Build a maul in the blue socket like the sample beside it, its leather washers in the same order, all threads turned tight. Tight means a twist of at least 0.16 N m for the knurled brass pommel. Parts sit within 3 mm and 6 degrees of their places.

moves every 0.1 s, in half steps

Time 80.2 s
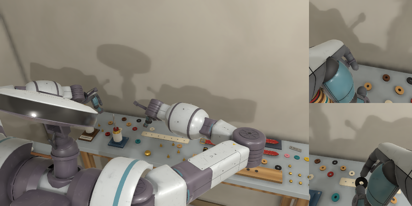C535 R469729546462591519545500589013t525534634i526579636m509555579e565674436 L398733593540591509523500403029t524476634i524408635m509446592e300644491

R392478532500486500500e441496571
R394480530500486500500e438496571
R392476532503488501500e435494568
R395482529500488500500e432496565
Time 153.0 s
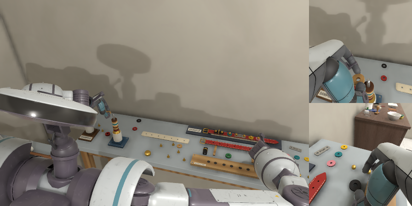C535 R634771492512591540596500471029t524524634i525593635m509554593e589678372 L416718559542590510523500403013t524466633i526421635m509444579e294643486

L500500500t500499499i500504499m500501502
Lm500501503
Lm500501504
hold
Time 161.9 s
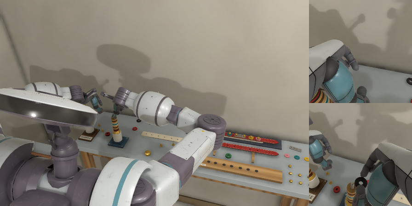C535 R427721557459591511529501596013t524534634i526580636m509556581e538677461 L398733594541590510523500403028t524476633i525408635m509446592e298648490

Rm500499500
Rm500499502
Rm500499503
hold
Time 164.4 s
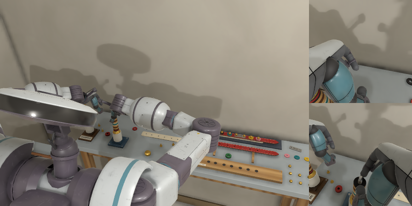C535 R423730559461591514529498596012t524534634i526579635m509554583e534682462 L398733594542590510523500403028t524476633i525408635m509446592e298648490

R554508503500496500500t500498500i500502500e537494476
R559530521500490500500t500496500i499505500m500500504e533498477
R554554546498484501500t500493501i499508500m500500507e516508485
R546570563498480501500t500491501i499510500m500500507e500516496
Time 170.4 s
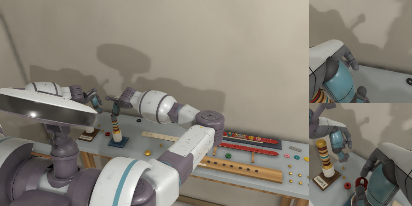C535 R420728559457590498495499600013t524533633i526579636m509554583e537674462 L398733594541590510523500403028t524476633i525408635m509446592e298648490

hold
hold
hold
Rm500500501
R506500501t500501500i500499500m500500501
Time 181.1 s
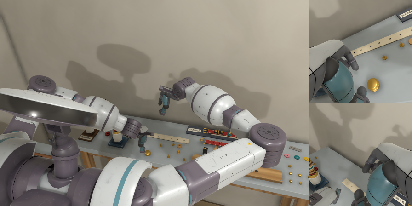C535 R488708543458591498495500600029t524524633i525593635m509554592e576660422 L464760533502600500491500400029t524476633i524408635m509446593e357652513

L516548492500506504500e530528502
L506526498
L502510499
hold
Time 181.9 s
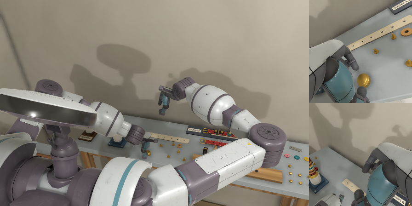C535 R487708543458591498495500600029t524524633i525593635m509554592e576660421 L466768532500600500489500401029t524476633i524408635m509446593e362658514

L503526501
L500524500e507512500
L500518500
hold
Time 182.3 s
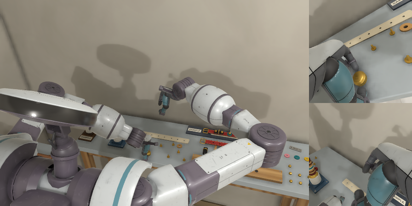C535 R487708543458591498495500600029t524524633i525593635m509554592e577661421 L466773532500600500489500401029t524476633i524408635m509446593e363661514

hold
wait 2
Lt500499500i500502500
Lt500495500i500505500
hold
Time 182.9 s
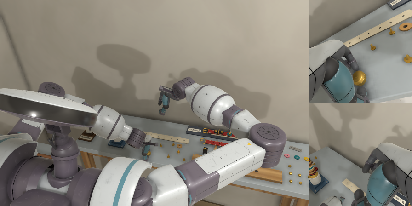C535 R487708543458591498495500600029t524524633i525593635m509554592e577661421 L466773532500600500489500401027t524475633i525410635m509446593e363661514

Lt500496500i500505500
Lt500497500i501505500
Lt500497500i501505500
Lt500497500i500501500
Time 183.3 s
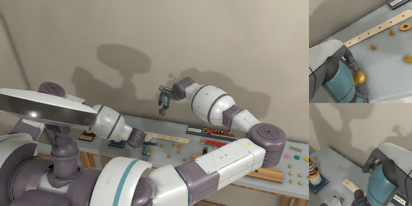C535 R487708543458591498495500600029t524524633i525593635m509554592e577661421 L466773532500600500489500401018t524470633i526416635m509446593e363661514

Lt500497500i500499500
Lt500501499i500502499
Lt500498498i501506498m500500497
Lt500495498i501509497m500501496
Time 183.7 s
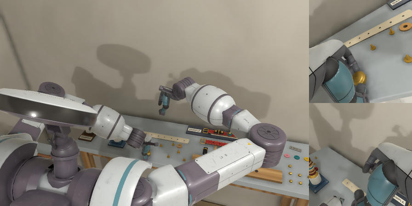C535 R487708543458591498495500600029t524524633i525593635m509554592e577661421 L466773532500600500489500401017t524469633i526417635m509445592e363661514

Lt501493498
Lt501492498i501508498m500500496
Lm500500496
L500496500i501509497m500500496
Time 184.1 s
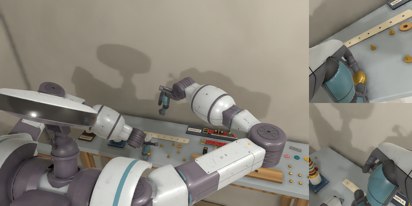C535 R487708543458591498495500600029t524524633i525593635m509554592e577660421 L466773532500600500489500401015t524468633i526418635m509446587e363661514

L500480500m500500496
L498456501
L487428509500496500500m500500496e478450500
L473414513500492500500e466440498
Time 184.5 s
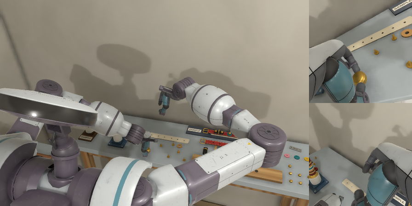C535 R487708543458591498495500600029t524524633i525593635m509554592e577661421 L465765532500600500489500401015t525467633i526418635m509446582e361656514

L456410524500490500500m500499497e449438495
L443416530498488501500e437446491
L436416537498486501500e432446487
L436418537498486501500e430448483
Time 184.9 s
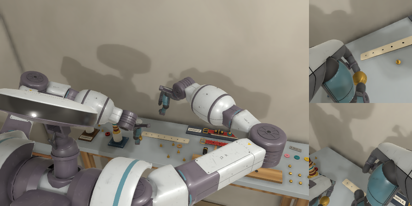C535 R487707543458591498495500600029t524524633i525593635m509554592e577661421 L454746538500600500498500400015t525467633i526418635m509445579e348643512

L436420534498488501500e438450481
L436416534500488500500e435452477
L436416534500486500500e439454475
L435420535499486503500e439462475
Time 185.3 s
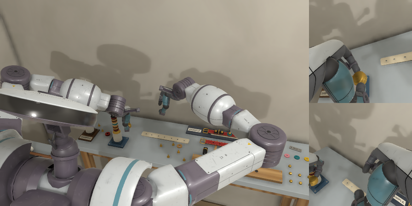C535 R487708543458591498495500600029t524524633i525593635m509554592e577661421 L440729545501600500507500400015t525467633i526418635m509445579e334634507

L429428541501486502500e439466472
L422446541498486501500e437480472
L421462544500486500500e439488472
L423490540500488500500e449498476
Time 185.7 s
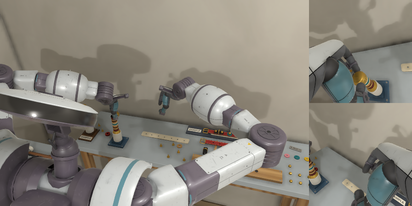C535 R487708543458591498495500600029t524524633i525593635m509554592e577661422 L424717553501600500517500402015t525467633i526418635m509445579e321629501

L437502536501490502500e463506483
L457506525501492502500e476504489
L476514511
L494498506
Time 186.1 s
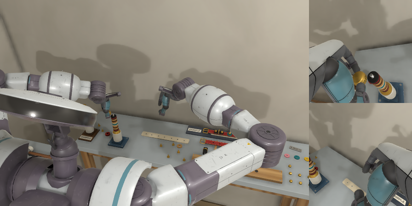C535 R487708543458591498495500600029t524524633i525593635m509554592e576660421 L414718559500600500523500403015t525467633i526418635m509445579e314630498

hold
hold
hold
hold
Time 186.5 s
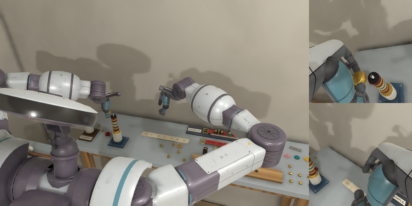C535 R487708543458591498495500600029t524524633i525593635m509554593e576660421 L414718558500600500523500403015t525467633i526418635m509445579e315630498

L514500503
L528502506
L530504507
L527506504
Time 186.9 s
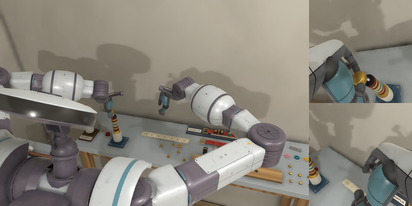C535 R487708543458591498495500600029t524524633i525593635m509554592e576660421 L418719559500600500523500403015t525467633i526418635m509445579e319630500

L517506504
L508506502
L500508500
L499510498
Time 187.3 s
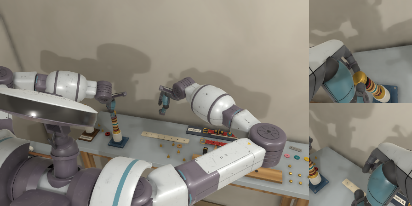C535 R487708543458591498495500600029t524524633i525593635m509554593e576660421 L421721560500600500523500403015t525467633i526418635m509445579e321631501

L500510500499500498500
L500510500
hold
Lt499493498i502509497m500499499
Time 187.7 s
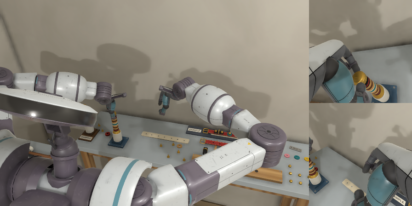C535 R487708543458591498495500600029t524524633i525593635m509554592e576660421 L421722560501600500523500403015t525467633i526418635m509445579e321632501

hold
hold
L500504500500520500500e486496493
L501504502500544500500
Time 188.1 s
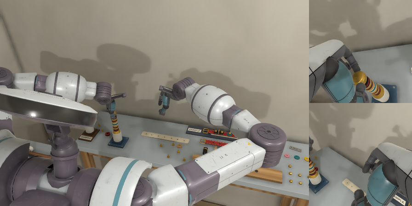C535 R488708543458591498495500600029t524524633i525593635m509554592e576660421 L421722560501600500518500402016t524467633i526418635m509444578e320632501

L498504501500570500500e445506474
L497504502500586500500
L498504501499584498500e444502469
L499504503499576498500e466486477
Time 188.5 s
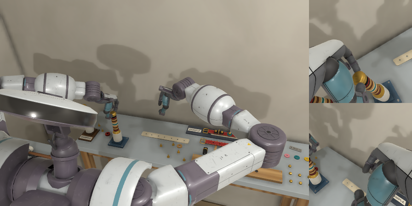C535 R487708543458591498495500600029t524524633i525593635m509554593e577661421 L421722560499600500464500407016t524467633i526418635m509444578e309632495

L501504502499570498500
L501504502499562498500
L498504501498556497500
L499504503498554497500
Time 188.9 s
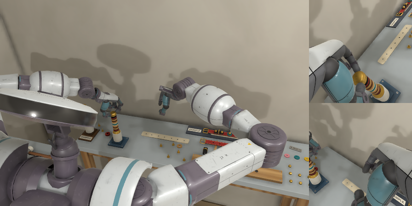C535 R488708543458591498495500600029t524524633i525593635m509554593e576660421 L421722561499600500426500432016t524467633i526418635m509444578e305631493

L501504502499554498500e491550504
L503504501499556498500e490578506
L501504502499558498500e495584508
L501504502499558498500
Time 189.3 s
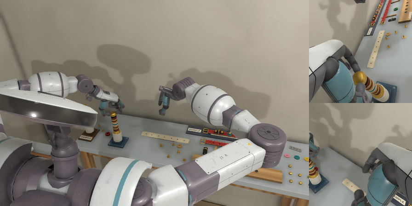C535 R487708543458591498495500600029t524524633i525593635m509554592e577661421 L421722561500600500406500466016t524467633i526418635m509444578e304644494

L502504499500564500500
L503504501498574501500
L503504501498582501500e558534534
L503504501497590499500
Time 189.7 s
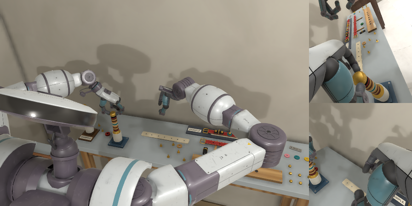C535 R487708543458591498495500600029t524524633i525593635m509554592e576660421 L422722561500600501401500517016t524467633i526418635m509444578e311653499

L503504501498598501500e592522543
L503504498498602501500
L503504498498602501500e610504541
L503504498498602504500e612492537
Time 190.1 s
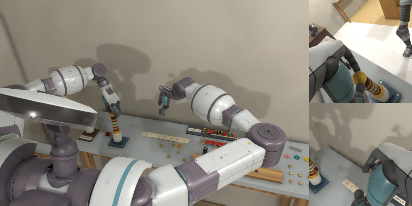C535 R487708543458591498495500600029t524524633i525593635m509554593e576660422 L422722560502600501437501578016t524467633i526418635m509444578e330656507

L502502499499598503500e605482530
L502502499499580503500
L500502500499558503500
L499504498499530503500
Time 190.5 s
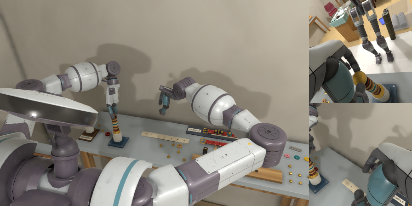C535 R488708543458591498495500600029t524524633i525593635m509554593e576660421 L423722560502600500490500599016t524467633i526418635m509444578e346654512

L498502501499510503500
hold
hold
Lt501495498i501507497
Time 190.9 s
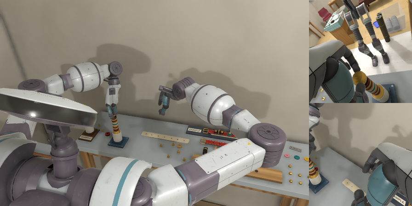C535 R487708543458591498495500600029t524524633i525593635m509554593e576660421 L422722560501600500494500600016t524467633i526418635m509444578e348654512

L500500500t500499499i500502499
Lt500501500i500499500
L498500501500498500500
L498500501500480500500t500501500e484496498
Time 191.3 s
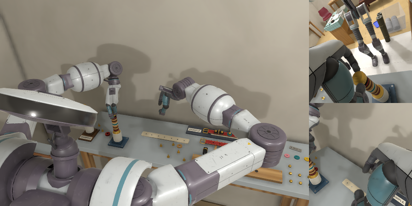C535 R487708543458591498495500600029t524524633i525593635m509554593e576660421 L422722560500600500492500600018t524468633i526416636m509444578e347654512

L501502502500456500500t500502500i500499500
L499502503500428500500t500504501i500497500e436502486
L497500502502408499500t500505500i499497499
L497498502502398499500t500502500e394498468
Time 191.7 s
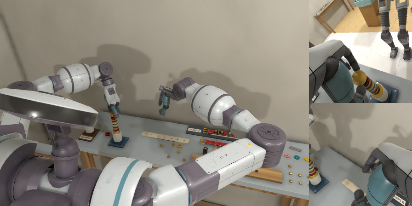C535 R488708543458591498495500600029t524524633i525593635m509554593e577661421 L422722561499600500441499581023t524473634i526413635m509444578e336654509

L497498502501396497500m500501502
L498498501501396497500t501498500m500501507e394486457
L497500499501398497500
L499498498502406496500m500500507e415470457
